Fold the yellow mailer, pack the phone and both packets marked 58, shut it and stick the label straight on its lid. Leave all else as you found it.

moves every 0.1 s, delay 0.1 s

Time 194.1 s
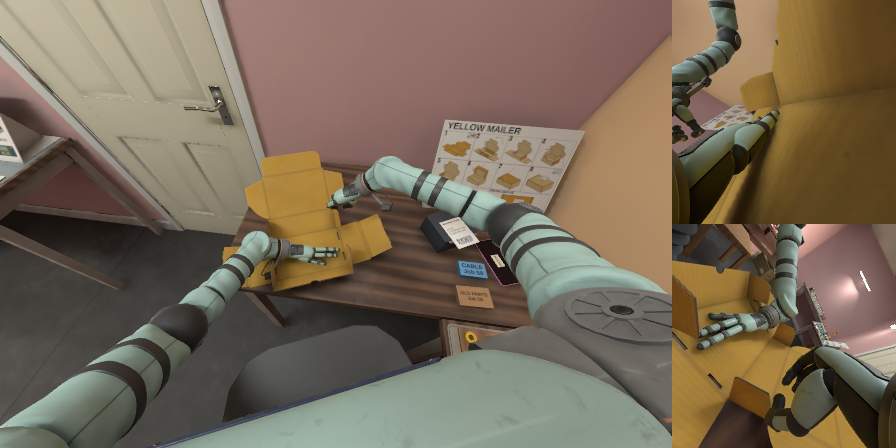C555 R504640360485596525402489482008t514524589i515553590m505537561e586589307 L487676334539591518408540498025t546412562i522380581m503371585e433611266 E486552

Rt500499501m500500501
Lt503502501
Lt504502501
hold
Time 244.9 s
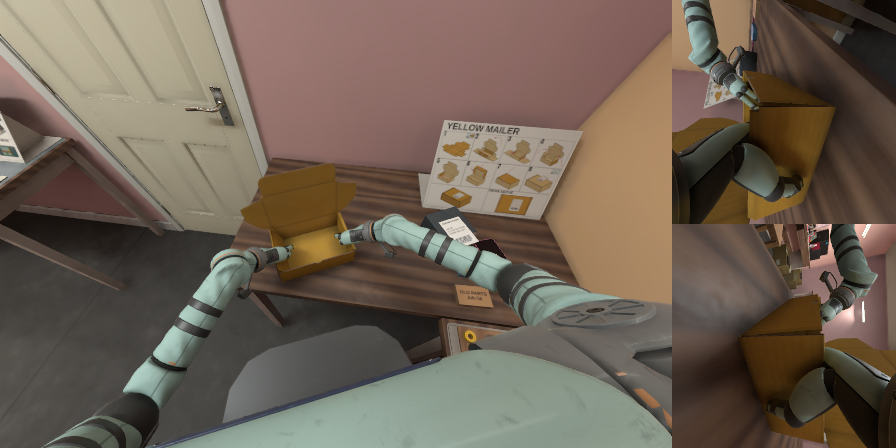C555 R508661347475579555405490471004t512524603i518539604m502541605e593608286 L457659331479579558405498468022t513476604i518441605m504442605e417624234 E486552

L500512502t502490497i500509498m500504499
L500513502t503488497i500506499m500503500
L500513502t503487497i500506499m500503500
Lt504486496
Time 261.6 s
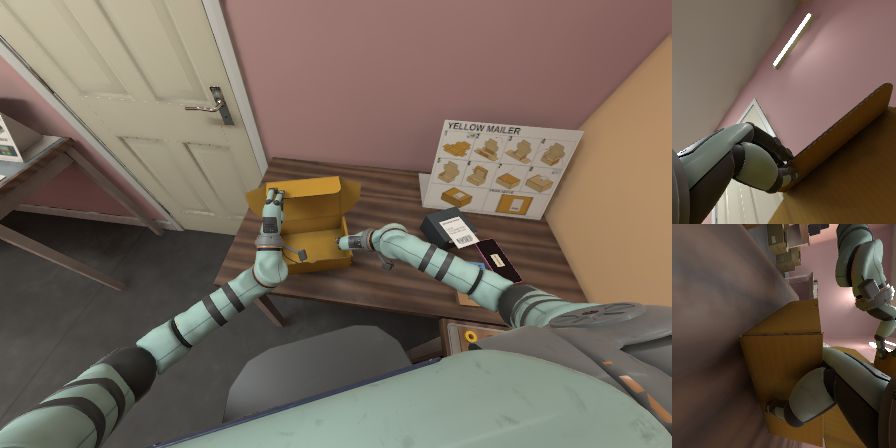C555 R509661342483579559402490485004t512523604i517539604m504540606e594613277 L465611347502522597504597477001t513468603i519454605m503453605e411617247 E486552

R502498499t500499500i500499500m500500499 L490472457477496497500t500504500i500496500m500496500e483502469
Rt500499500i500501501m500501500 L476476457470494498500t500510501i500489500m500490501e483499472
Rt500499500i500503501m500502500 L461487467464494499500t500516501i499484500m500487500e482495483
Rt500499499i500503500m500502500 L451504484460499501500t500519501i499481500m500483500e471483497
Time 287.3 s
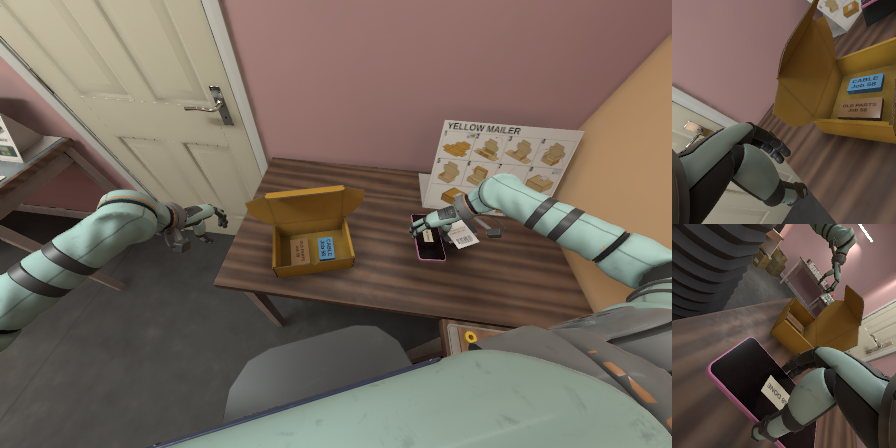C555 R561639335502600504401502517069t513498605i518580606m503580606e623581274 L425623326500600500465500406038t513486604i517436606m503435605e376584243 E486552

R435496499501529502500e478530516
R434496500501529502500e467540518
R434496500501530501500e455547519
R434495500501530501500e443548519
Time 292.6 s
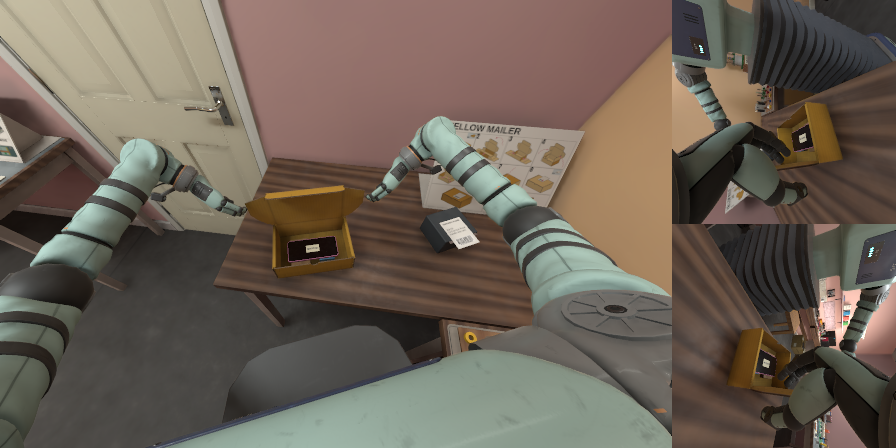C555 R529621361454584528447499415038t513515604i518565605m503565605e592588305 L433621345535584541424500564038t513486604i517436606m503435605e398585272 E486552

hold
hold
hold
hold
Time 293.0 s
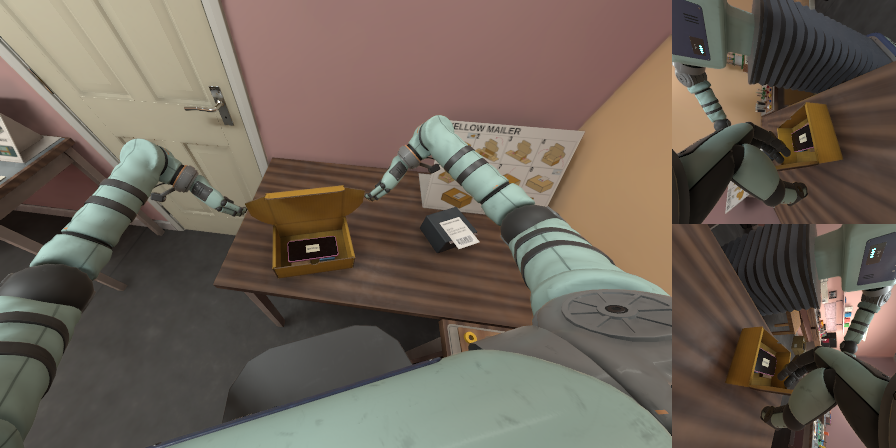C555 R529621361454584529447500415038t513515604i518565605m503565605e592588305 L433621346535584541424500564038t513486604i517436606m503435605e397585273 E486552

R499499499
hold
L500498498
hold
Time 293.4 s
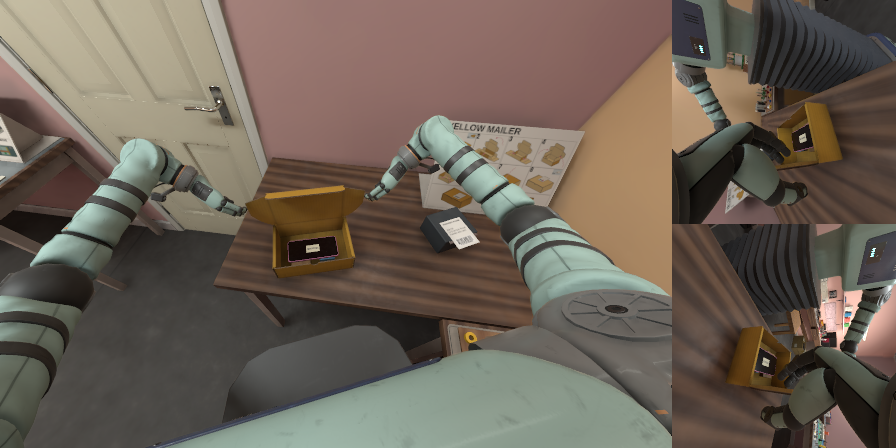C555 R529621361454584529447500415038t513515604i518565605m503565605e592588305 L433621345535584541424500564038t513486604i517436606m503435605e397585272 E486552

hold
hold
R489500497 L510499501
R479501496t500503500i500498500m500497500 L520500502t500497500i500504500m500503500
R476501496t500508500i500492500m500492500 L523501502t500491500i500509500m500508500
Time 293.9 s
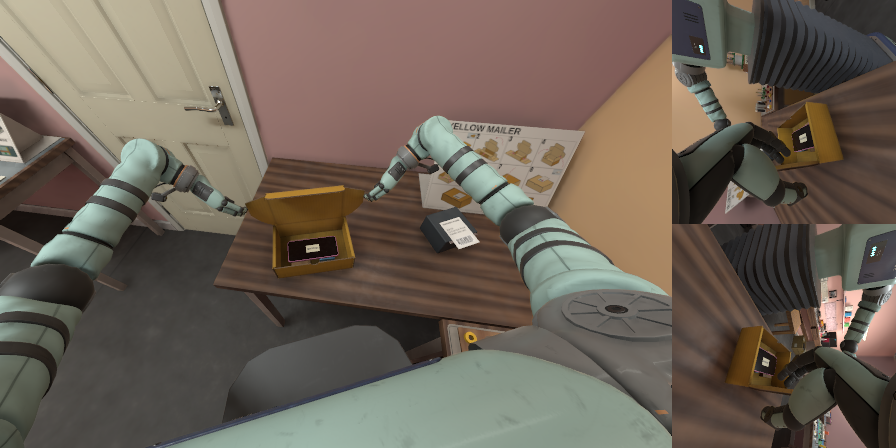C555 R526622360454584529447500415038t513515604i518565605m503565605e590589306 L436621346535584541424500564038t513486604i517436606m503435605e399585274 E486552

R478500496t500506500i500493500m500493500 L522501502t500496500i500504500m500504500
R486499496t501507499i500496499m500498499 L514500501t500491499i500506499m500503500
Rt500499500i500499500m500498500 Lt500499500i500503500m500502500
Rt500502500i500496500m500495500 Lt500496500i500505500m500505500
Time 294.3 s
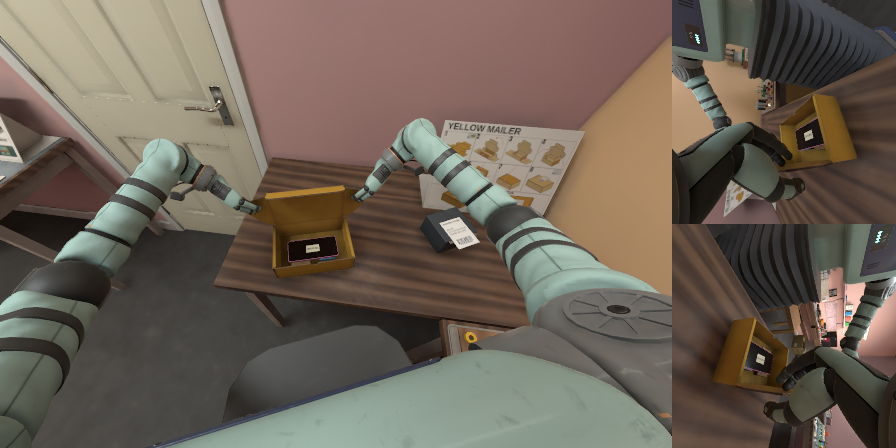C555 R518622359454584529447500415024t513522604i518558605m503559605e587590307 L444622347535584541424500564024t513479604i517443605m503441605e402586275 E486552

Rt500502501i500497501m500496501 Lt500497500i500504500m500505500
Ri500496500m500495500 Li500506500m500505500
R500499499t500504500i500495500m500495500 Lt500496500i500506500m500505500
Rt500504500i500495500m500494500 Li500505500m500505500
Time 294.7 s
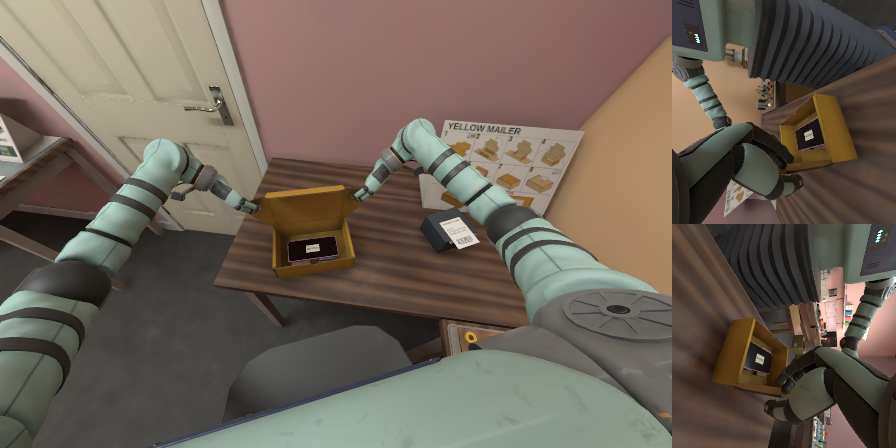C555 R518622359454584529447500415019t513523605i518555605m503554605e587590307 L444622347535584541424500564016t513475604i517448606m503446605e402587275 E486552

Rt500505500i500495500m500495500 Lt500497500i500506500m500505500
Rt500499500i500495500m500501500 Lt500501500i500506500m500500499
Rt500499500i500495500m500501499 Li500506500m500500499
Ri500495500 Lt501491497i500505497m500504498
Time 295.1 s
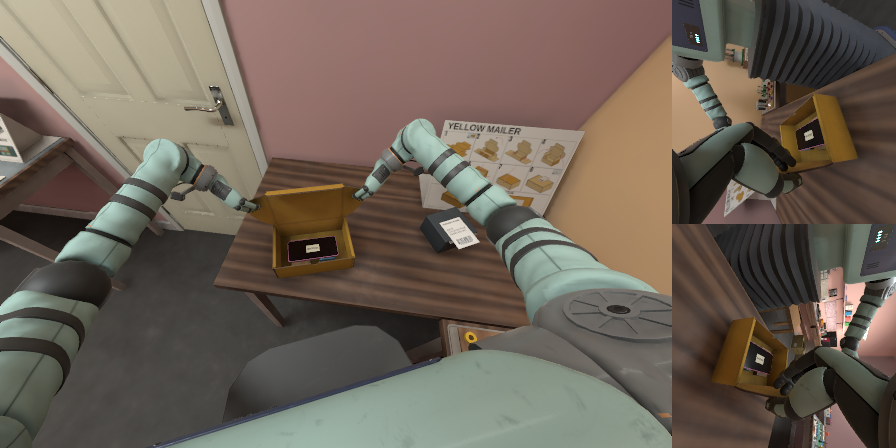C555 R519622359454584529447500415013t513525605i518549605m503552606e587590307 L444622347535584541424500564010t513475605i517455606m503449606e402586275 E486552

Ri500494500 Lt502480493i499511494m500508497
Rt500505499i500496499m500498500 Lt503472488i499515491m501512496
Rt501517495i499491496m500494498 Lt503475489m501512495
Rt503526490i499486492m500491497 Lt503477490
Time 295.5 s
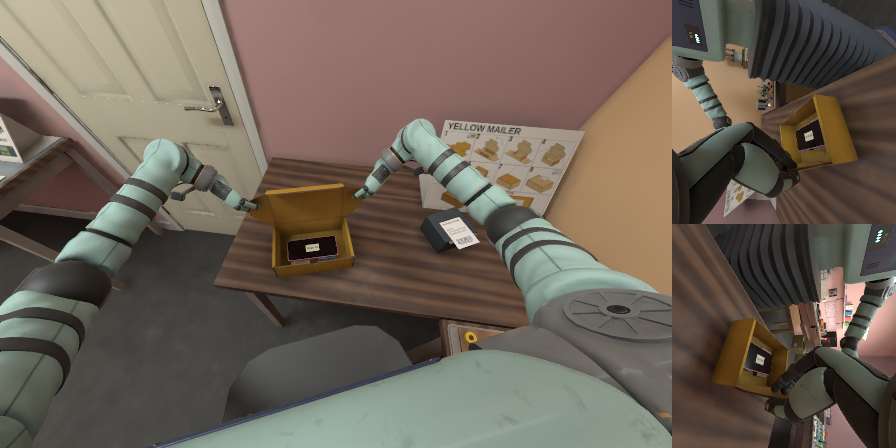C555 R518622359454584529447500415009t513526604i517542605m503552605e587590307 L444622347535584541424500565002t512469603i517459604m504450605e402587275 E486552

Rt503527488i499486492m501490496 Lm500511495
Rt503524489i499486492m501490495
Lt504477490i499514493m500511495
Rm500491496
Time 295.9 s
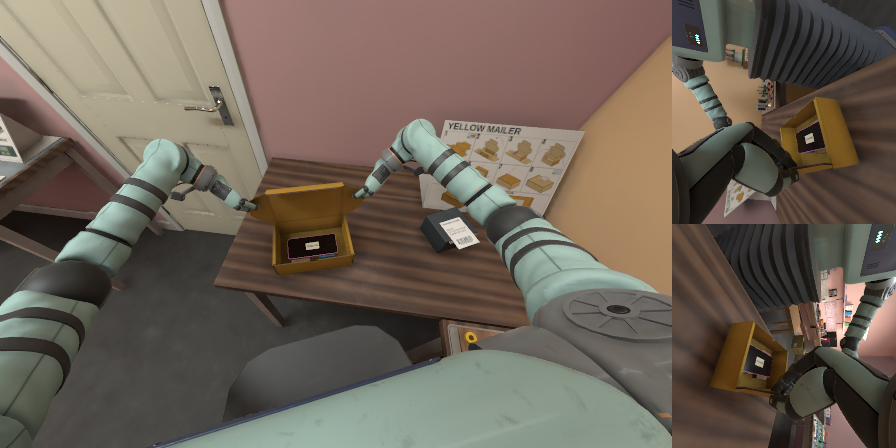C555 R519622359454584529447500415001t512531603i517540604m504549605e587591307 L444622347535584541424501565001t512469603i517459603m504451605e402586275 E486552

hold
hold
hold
hold
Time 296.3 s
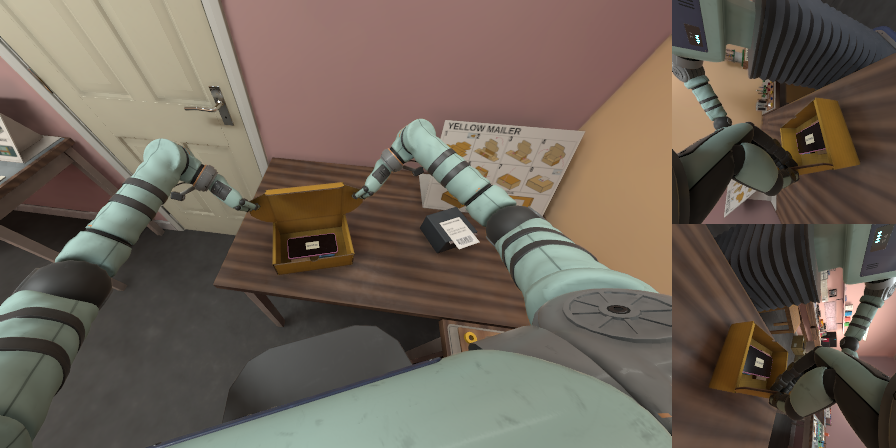C555 R518622359454584528447500415001t512531603i518540604m504549605e587591307 L444622347535584541424501565001t513469603i518460604m504451605e402586275 E486552

hold
R500497498
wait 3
R501499492501505501500 L501499492501494500500
R501499484501511502500t505523490 L503499484502488499500
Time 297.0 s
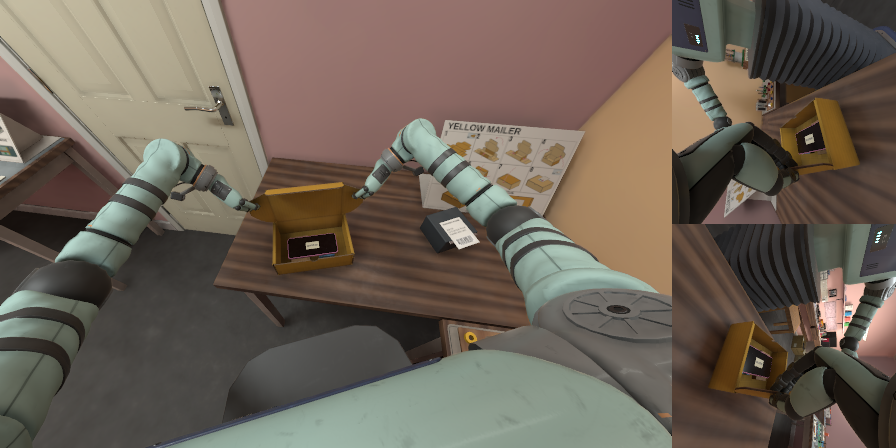C555 R518622359454584529446500416001t512531603i518540604m504549605e588591305 L444622347535584542423500564001t513469603i518460604m504452605e400588273 E486552

R497498478502518502500 L508499480503482499500t504477489i499513493m500512494
R492498475503524502500 L514499479503477499500
R486500475503529502500e512524468 L521499481504471498500
R481501478503533502500e503527470 L525500485504466498500
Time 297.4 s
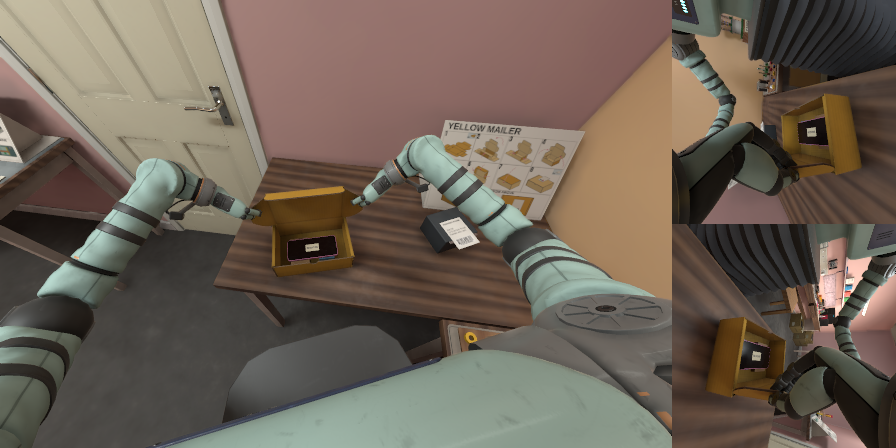C555 R517622350463581545424501435000t514531604i518540604m504547604e596600293 L448623339521582554407499538000t513469603i516460604m504455604e394598258 E486552

R476500483504536502500e491528475 L528501491504464499500i500514492m500505497e511528477
R474500488504535502500e478530479 L528500496505466499500e523529486
R482498494503522502500e480521487 L518498499504478499500i500516491
R493498497501508501500t502522489i498484491m500497498e491508496
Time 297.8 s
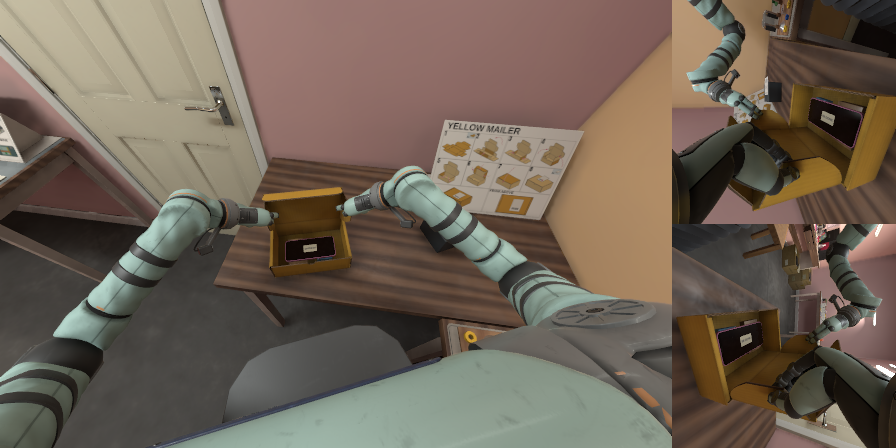C555 R508623345488578561402500480000t515532603i518542604m504544603e591611284 L458623337493578562401500488000t515467603i517457605m504458603e400608251 E486552

L501500500500499500500
hold
Lt500479490i499518490m500503498
hold
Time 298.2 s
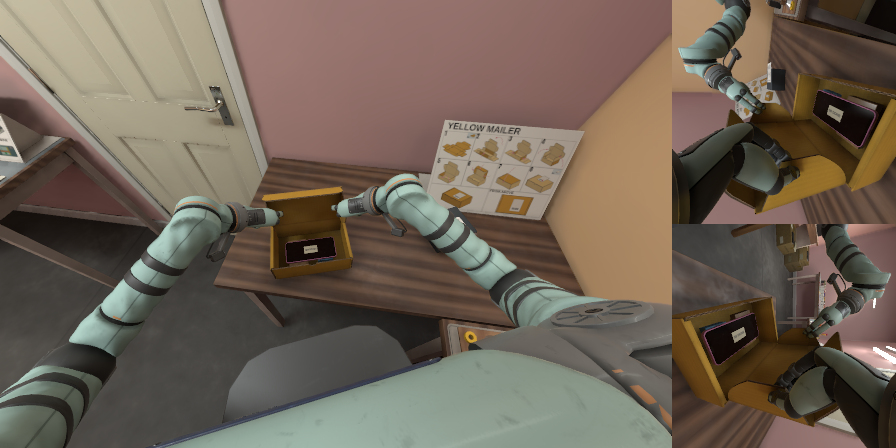C555 R508623345490578562401500483000t515533603i517542604m504544603e590611284 L459623337491578563401500485000t515467603i517457605m504458603e400608251 E486552

R497501494503501500500 L502502495503499501500
R493505487507502501500 L504506489506498502500
R494511480510498502500t501521489m500498499 L505512482511501502500
R499517475514494503500 L505518476514506502500t499479490m500502499
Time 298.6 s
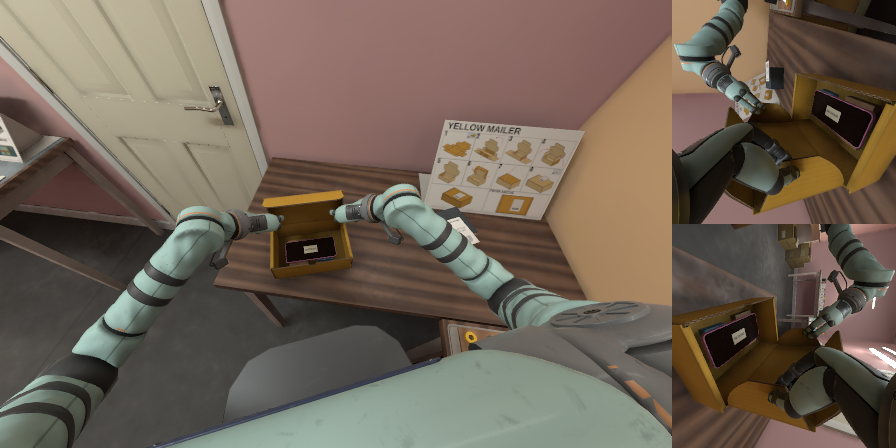C555 R506625340488572569401500483000t515533603i517543604m504543602e590615277 L460625333489571569401500484000t515467603i517457605m504458602e402613243 E486552

R504523475516491504500t500520490i499481490 L503523475516509502500
R507527478516488504500m500500501 L500528477517510502500
R508530482515485504500 L498531481516511501500
R508530487514484505500 L497531485514512500500
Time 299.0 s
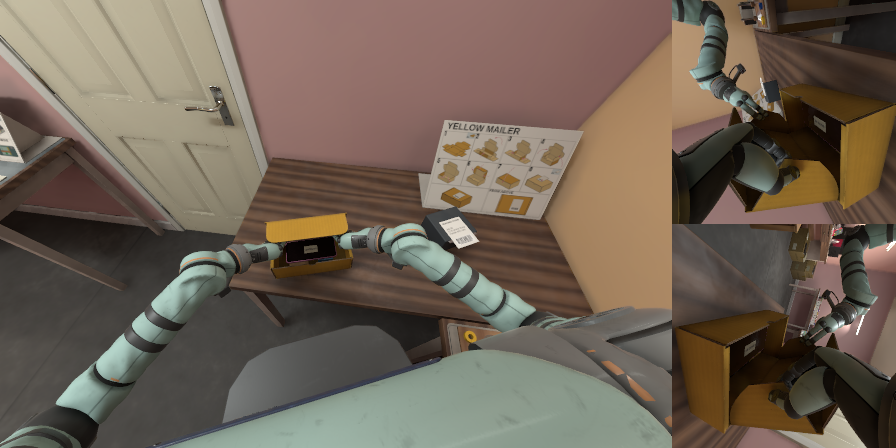C555 R507636332471552580406500466000t515534603i517543605m504543603e600614264 L460636324499552585400500499000t515467603i517457605m504458602e398615228 E486552

R508521494509489504500t499519491m500497498 L496522491510508500500
hold
R501501500 L499502500
hold
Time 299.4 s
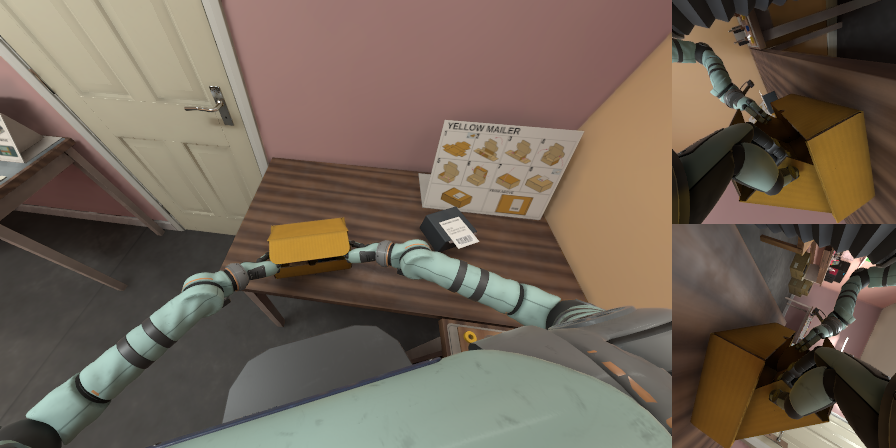C555 R509641330462545581409500457000t515534602i517544605m503544603e607607267 L459641322505544590400500505000t514467603i517457605m504458602e393611226 E486552

Lt499480491i499519490m500501500
Lt499486495i499513494
Rt499518492i498480489 Lt500497499i500503499m500501500
Lt500501500i499500500m500500499
Lt500501500i498499500m500499500
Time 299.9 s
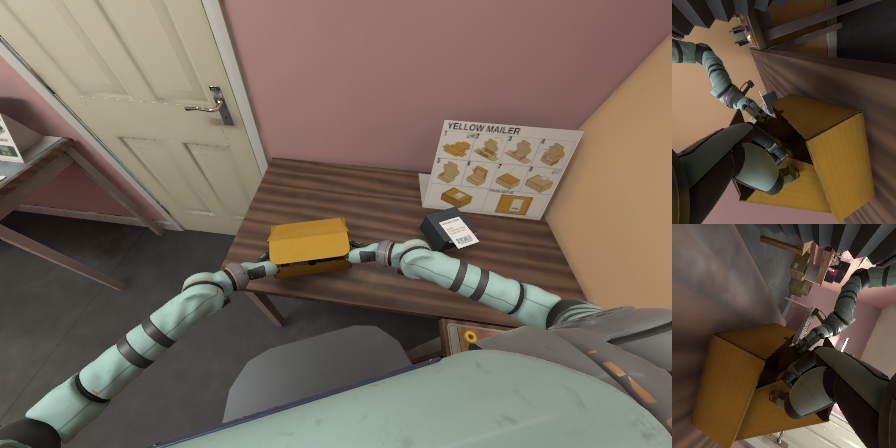C555 R509642330462545581410500457000t515534602i518543605m503543603e607607268 L459641322505544590400500505000t515468603i519456605m504457603e392611226 E486552

L500499500t500501500i500498500m500497500
Lt500502499i500497499m500497500
Li500497499m500497500
Rt498518492
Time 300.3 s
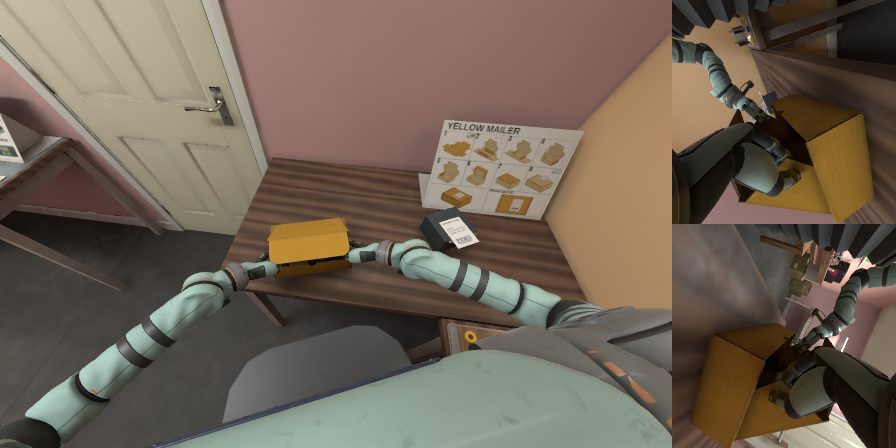C555 R509641330462545581410500457000t515533603i518543605m503543603e607607268 L459641322505544590400500506004t514471603i518454605m504455603e392611227 E486552

Lt500501500
L500499499
Lt500499500
hold
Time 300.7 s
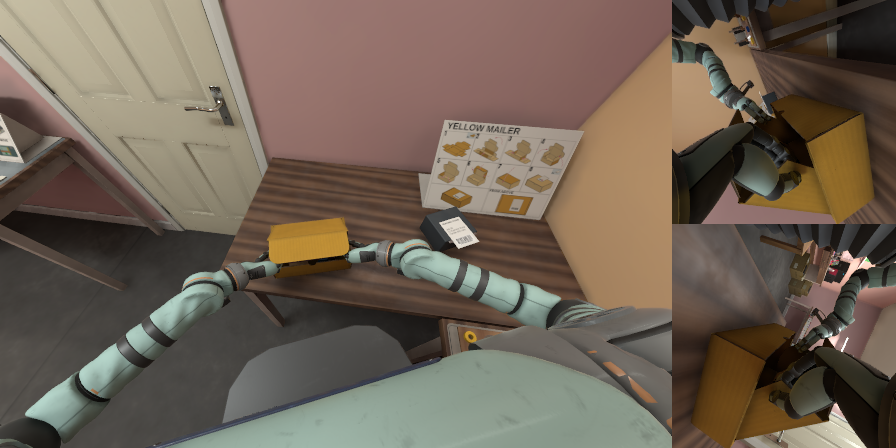C555 R509641330462545581410500457000t514533603i518543605m503543603e607607268 L459642322505544589400500506007t514473603i517452604m504453603e392611227 E486552

L500499499t501498500
L500499498
L501498495t501497499
L501498490
L502499482e504504482
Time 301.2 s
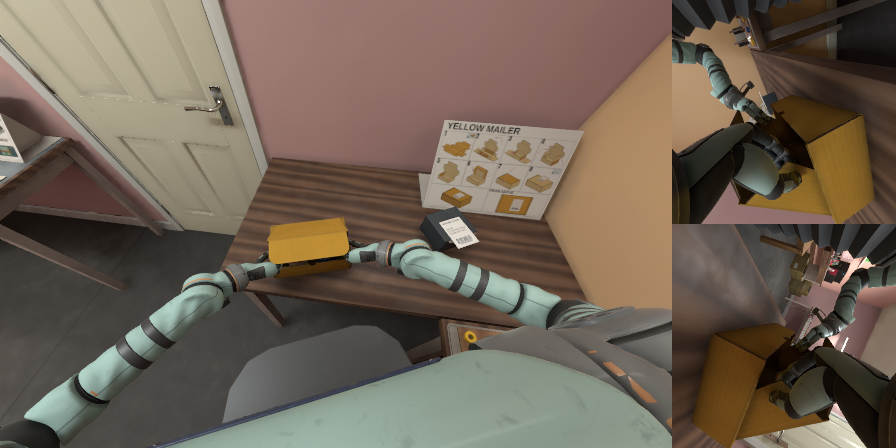C555 R509641330462545581410500457000t514533603i518543605m503543603e607607268 L460641320505544590400500506007t514473603i517452604m504453603e392611224 E486552

L502498469t501497499e504504469
L495494462498499499500t500504501i500492501m500493501
R500499499 L472489470493495495500t499513502i500486501m500487502
Rt498518492m501495497 L456479487486490490500t498519502i500482501m500481502
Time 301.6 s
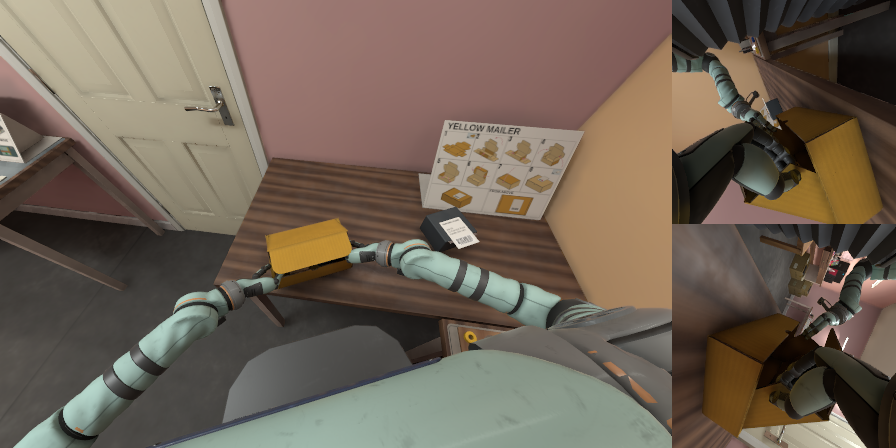C555 R509641330461545581410499457000t513534603i518543605m503545603e607607268 L458640308505547588400502504014t515472603i518445606m504447605e389608211 E486552

Rt498514493i497478487m501493496 L463461508479484485500t499522501i500482498m500484498
L484448525474481481500t499521500i500481499m500481499
Rt498517492i498480488m500495497 L507447531472480480500t500519500i500481500m500481500
L528457528472479480500t500515499i500486499m500484500
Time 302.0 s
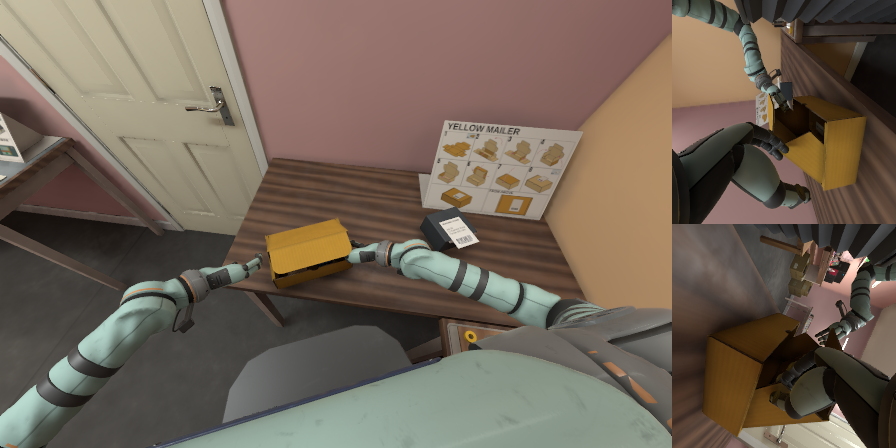C555 R510641330462545581410500457000t513533603i518542604m504543602e608607268 L446624312500573568405522476060t513497605i518423605m504424605e388606221 E486552

L547475521472479480500t500511498m500489500e536522561
L559490513475481482500i500496499e547523553
L563497508481486486500e551520543
Rt499512496i499487494m500498499 L560502506489491491500e550516531
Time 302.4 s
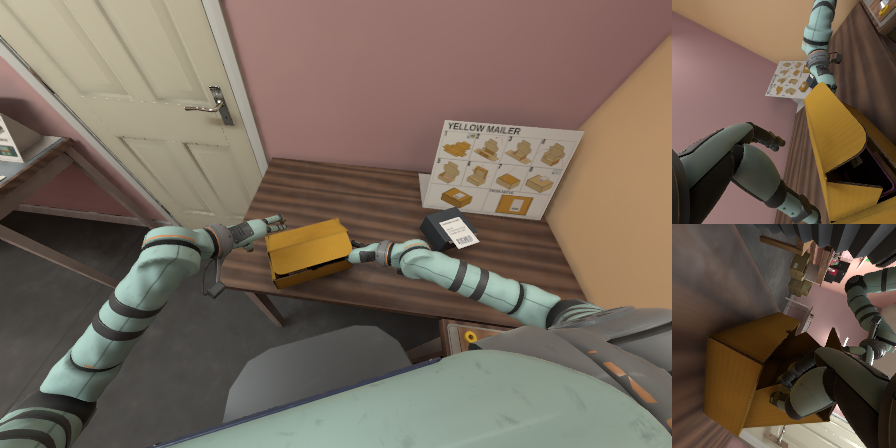C555 R509642330462545581410500457000t513533603i517542604m504543602e607607267 L468616319508593536425529441081t513510603i518414605m504411605e406615244 E486552

Rt500503499i500497499m500499500 L553513505495496496500e545514517
Rt500499500i500501500m500501500 L542518504e534510506
Rt500498500i500501500m500501500 L522512501
Rt499498500i500501500m500502500
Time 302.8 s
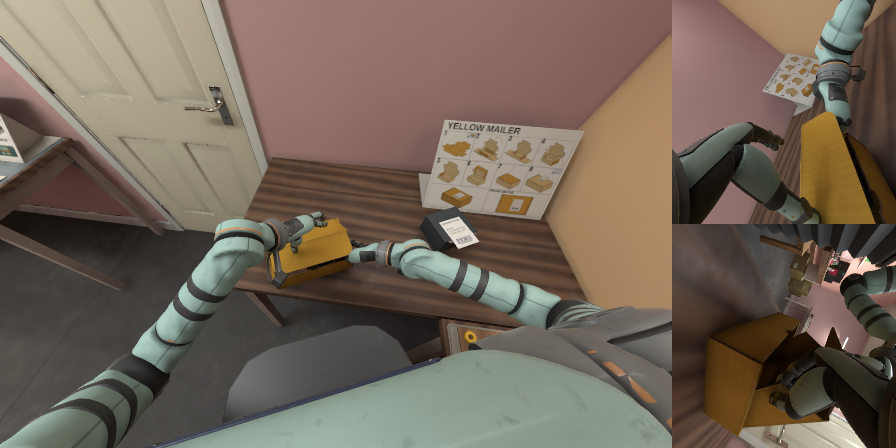C555 R509642330462545581410500457000t513531603i518544605m504545603e607607268 L488621322511595529430529434081t512512602i518412605m504411605e420619249 E486552

Rt500498500i500502500m500502500 Lt502498501
R499498498i499502499
R499498497t500499500 Lt503497501
R500498495i500505500m500502501
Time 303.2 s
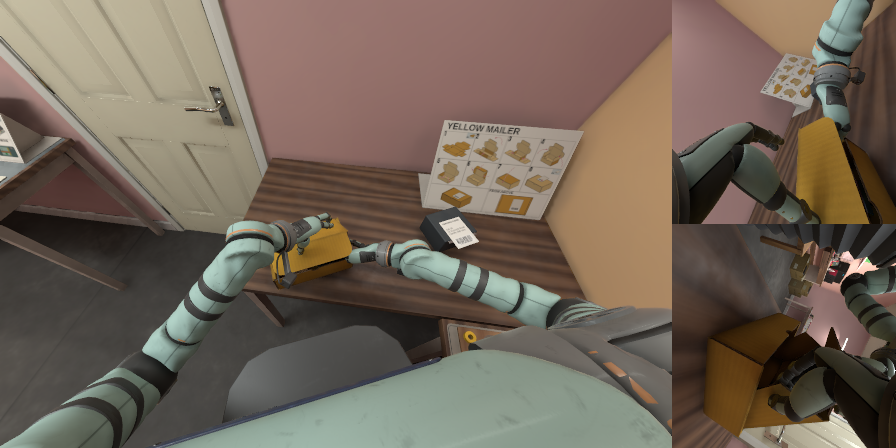C555 R509642330461545581410500457004t513529603i517546605m504547603e607607268 L489621322511595529430528434081t511513602i518412604m504411605e421619249 E486552

R501497490t500499501i500505501m500504502 Lt503496502
R502497482t500498501 Lt503495502
R506497469 Lt502494502
R516496466498500499500t500496500i500505500m500505500e514495467 Lt501493502
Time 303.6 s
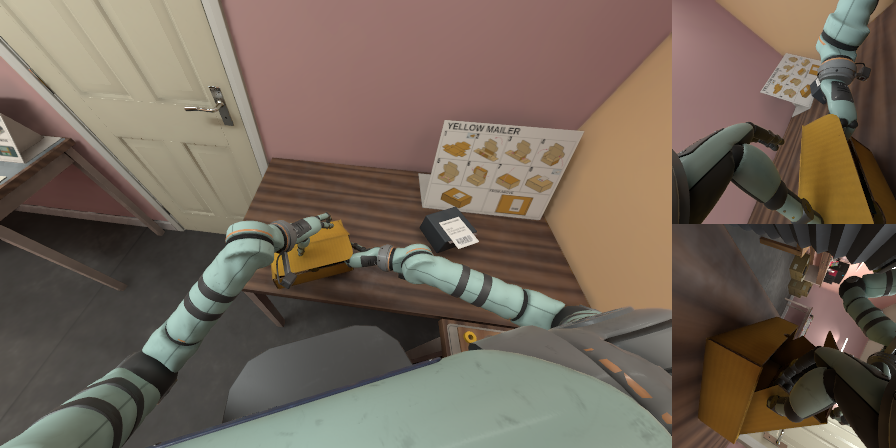C555 R510641324462545581410500457012t513526604i517551605m504550605e609607260 L489621321511595529430528434081t514513602i518412604m504411605e421619249 E486552

R536493484494502498500t500490500i500510500m500511500e529471489
R543490511486504496500t500485500i501515500m500516500e533455520 Lt500496501
R523488542474507493500t500487500i501514500m500514500e510468551
R499487563464510491500m500509500e483483575 Lt500499500
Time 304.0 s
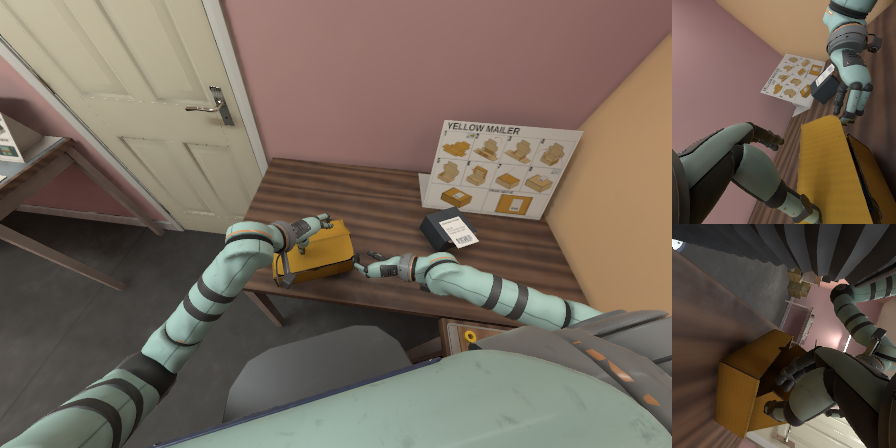C555 R524639322467559574408497461033t513516604i518562605m504562605e618594267 L489622322511595530430529435081t514508604i518412604m504411605e420620250 E486552

R484486569461511490500i500504500e465485586 Lt500499499
R473487565461511490500 Lt499499499
R457492550461511490500
R443497536462510490500
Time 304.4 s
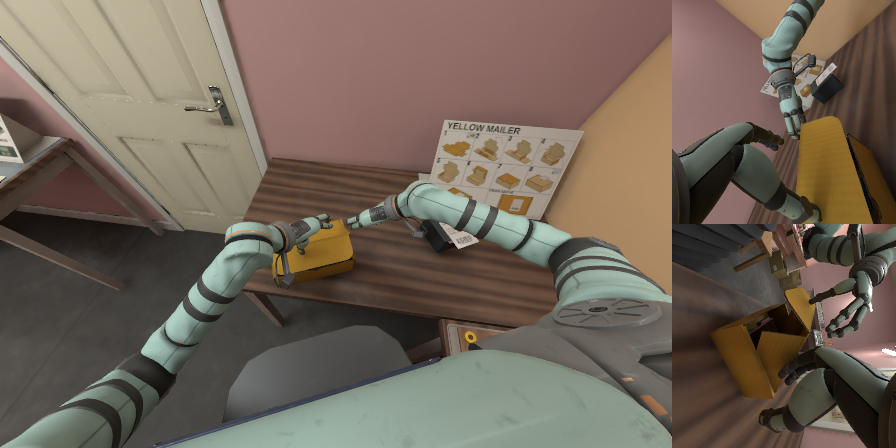C555 R517636349487594531402493480045t513511604i518568605m504568605e597588302 L489622321511595529430529434081t514507603i518412604m504411605e420620248 E486552

R436501526467509491500 Lt499498500
R434506519475507493500
R437515511487504496500
R444524503
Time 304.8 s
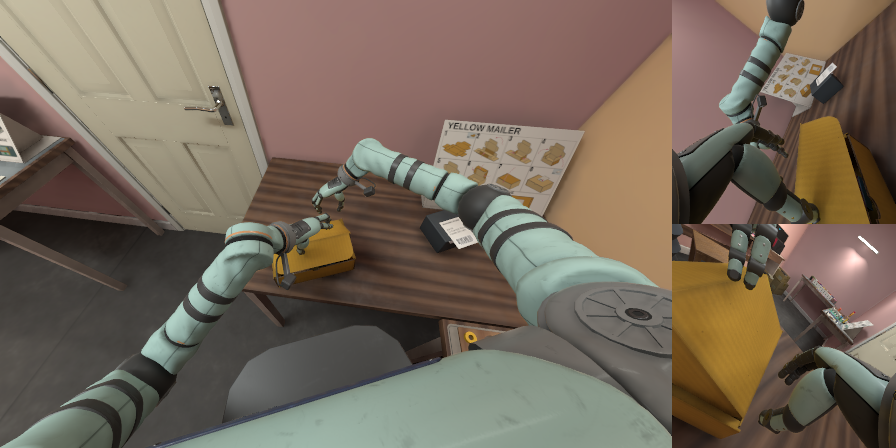C555 R490639358500599486400499493045t513511604i518568605m504568605e559585317 L489622321511595529430529434081t513506603i518412604m504411605e421620248 E486552

R461531492
R477529485 L501499499
R491517489 Lt499500500
R498505496
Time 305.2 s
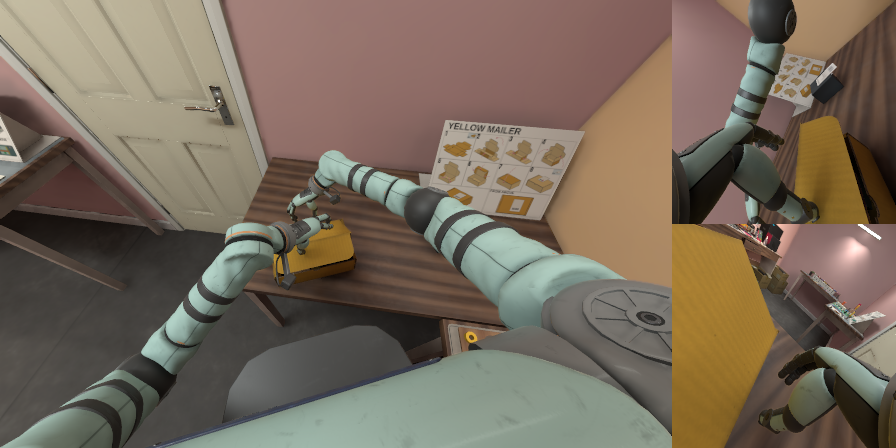C555 R475651355501599485400500494045t513511604i518568605m504568605e545589314 L489622321511595530430529434081t513506603i518412604m504411605e421620248 E486552

hold
hold
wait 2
R501499499
hold
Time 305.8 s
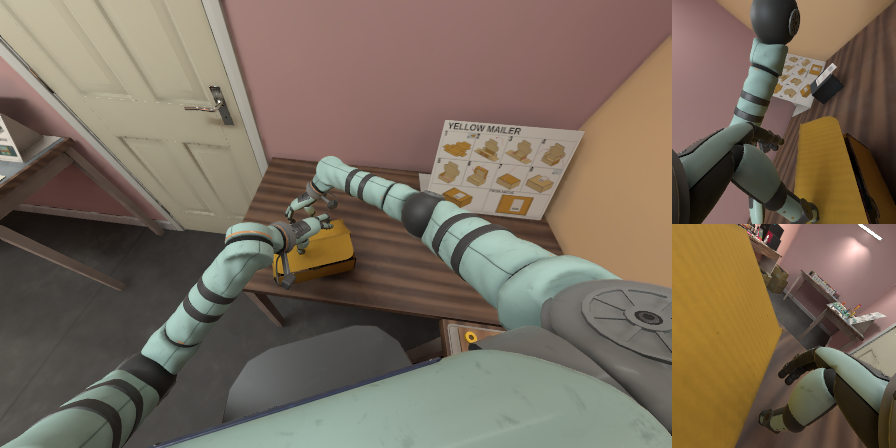C555 R475652355501599486400500494045t513511604i518568605m504568605e545589314 L489622321511595530430529434081t513506603i518412604m504411605e421620248 E486552

R501499499
Lt501500500
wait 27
Lt501500500
hold
hold
hold
hold
hold
hold
hold
hold
hold
hold
hold
hold
hold
hold
hold
hold
hold
hold
hold
L500497501500499500500
L498487507500494500500
L497479513500489500500t501500500
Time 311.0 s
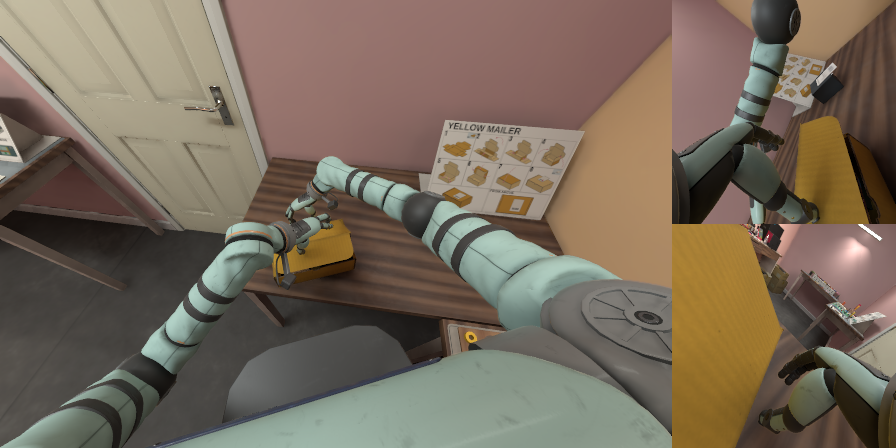C555 R475652355501599486400500494045t513511604i518568605m504568605e545589314 L489621322511595530431529433081t514506603i518412604m504411605e422619250 E486552

L499484510500492500500
L500493503501497500500
Lt500502501
Lt499503501
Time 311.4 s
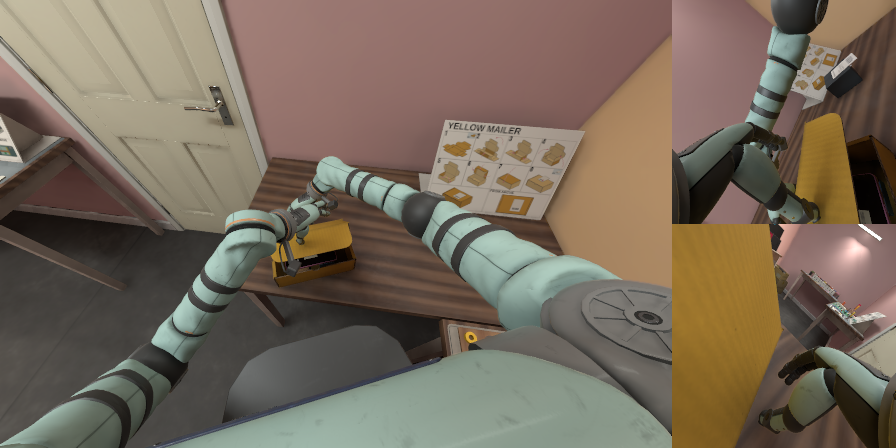C555 R475652355501599486400500494045t513511604i518568605m504568605e545589314 L488616325508595531438529427081t514506603i518412604m504411605e424619252 E486552

Lt499503500
Lt499502499
Lt499502499
hold
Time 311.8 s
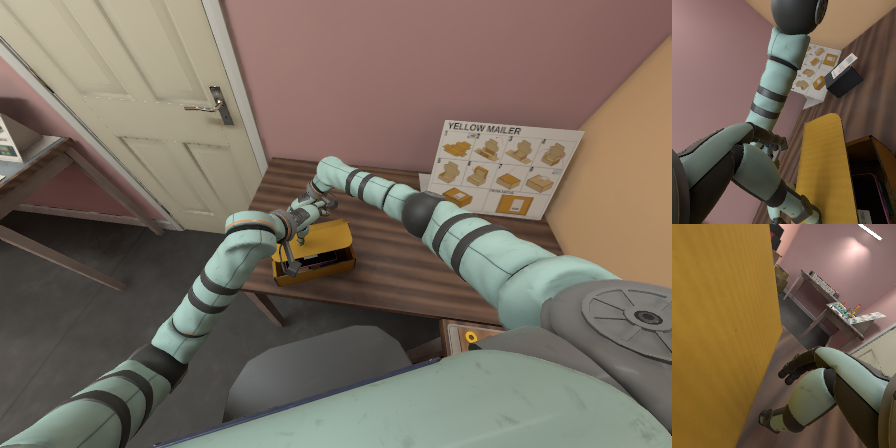C555 R475652355501599486400500494045t513511604i518568605m504568605e545589314 L488616325508595531438529427081t513509603i518412604m504411605e425619252 E486552

L501498496t499500500
L504498490e496499500
L507502485t500501500e497501496
L507512484
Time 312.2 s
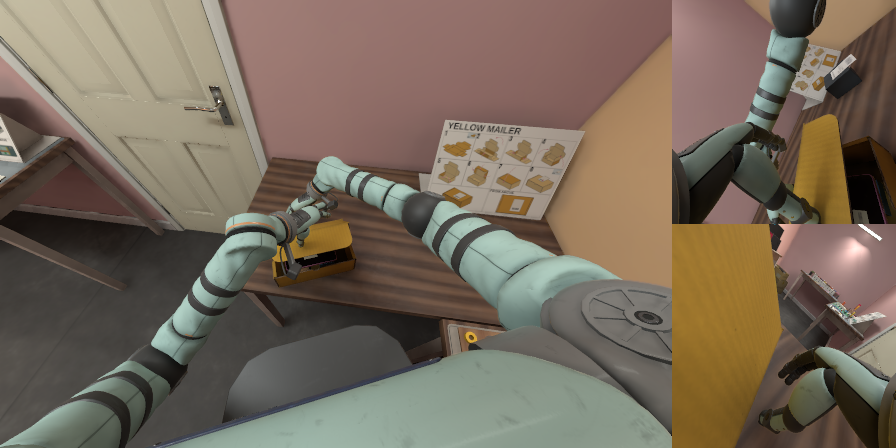C555 R475652355501599486400500494045t513511604i518568605m504568605e545589314 L489616323508595531438529427081t512509603i518412604m504411605e424619251 E486552

L505518488500502500500
L500516495500505500500
L496513502500506500500t501500500
L494512506500507500500
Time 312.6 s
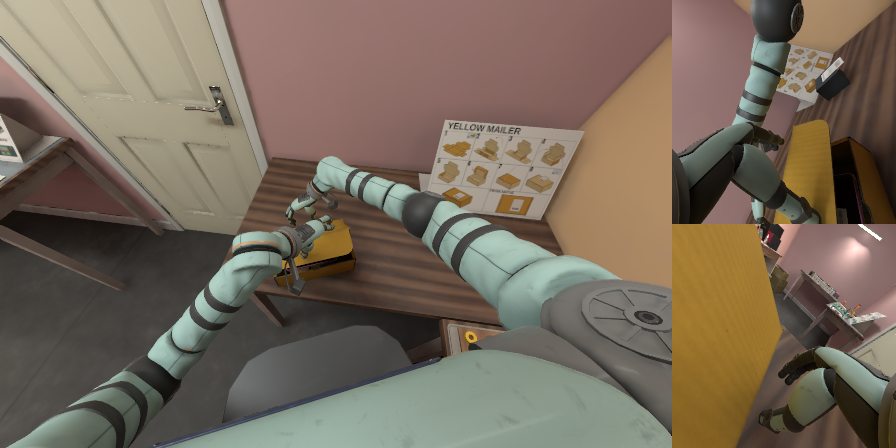C555 R475652355501599486400500494045t513511604i518568605m504568605e545589314 L490623320509595531435529430081t513511603i518412604m504411605e420620248 E486552

L494508506500506499500
L497503503
hold
Lt500499500
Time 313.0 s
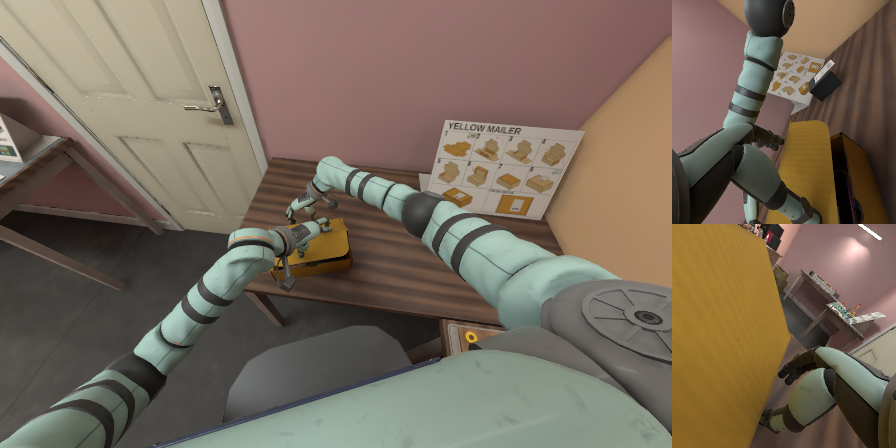C555 R475652355501599486400500494045t513511604i518568605m504568605e545589314 L489626321512595530431529434081t513511603i518412604m504411605e417619248 E486552

R501498499
hold
Lt501498500
L501500500
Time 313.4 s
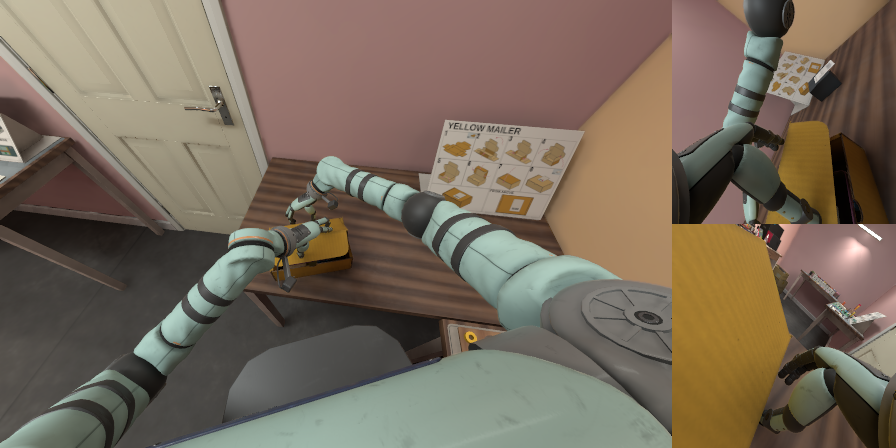C555 R475652355501599486400500494045t513511604i518568605m504568605e545589314 L489626322512595530431529434081t513511603i518412604m504411605e417619248 E486552

Lt501497500
Lt501496501
Lt501495501
Lt500496501
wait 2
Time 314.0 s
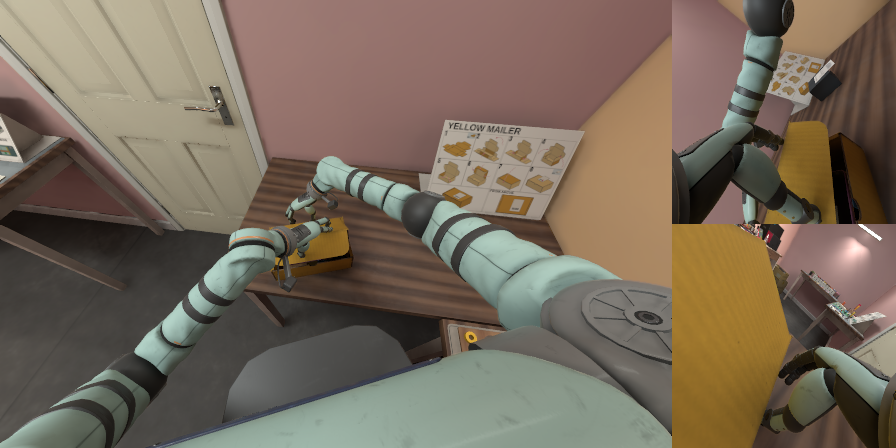C555 R475652355501599486400500494045t513511604i518568605m504568605e545589314 L489626322512595530431529434081t514507603i518411604m504411605e417619248 E486552

hold
R498499497500497500500 L502500500500498500500
R496498496500495500500 L502501502500495500500t499498501
R497498496500496500500 L501508506
L499515509
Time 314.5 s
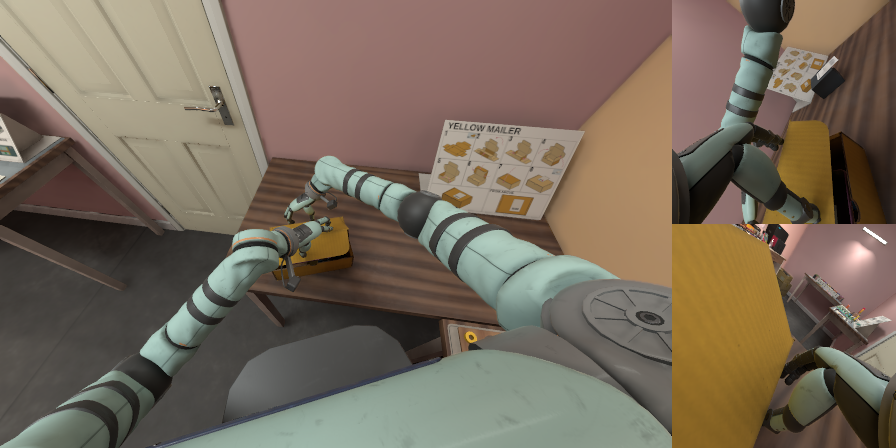C555 R474652355501599486401500489045t512510604i518568605m504568605e543589314 L489628323510595530434529431081t513508603i518411604m504411605e420620248 E486552

L498515511t499497500
L498513512
L498510510
L498507508
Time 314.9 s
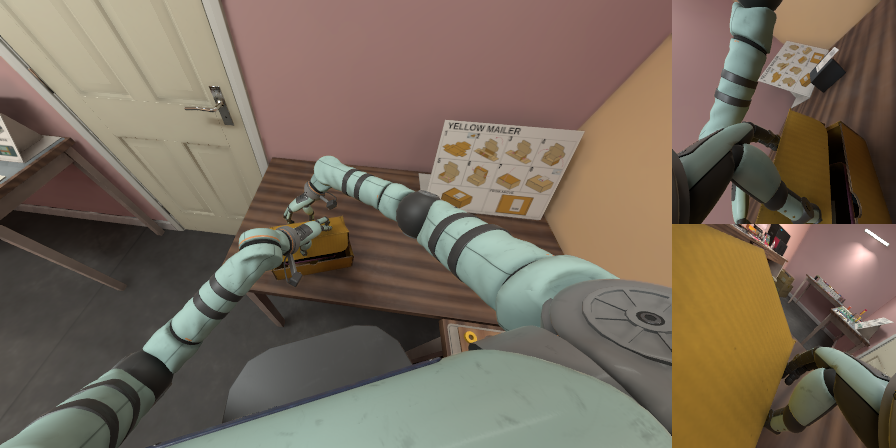C555 R474652355501599486401500489045t511510604i518568605m504568605e542589314 L488634328510595530434529431081t515507603i518411604m504411605e419619249 E486552

Rt502500500 Lt497498500
hold
L500500500501500500500
Lt496498501
